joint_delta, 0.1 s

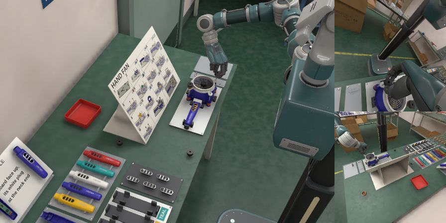R joints 84 74 -105 84 118 -94 -135, 378 -408 878, -1 -1 -100, -77 64 0, 18, tips 15 30 124, 24 62 126, 5 62 125, -10 43 56, -22 42 51. Torso joints 709. Base. Camera 184 906 1963, 21 -66 -72, -94 -35 5

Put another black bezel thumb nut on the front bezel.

R497495498497498500504486t502514496i499492498m500494498r500499500l500500500 B500500500
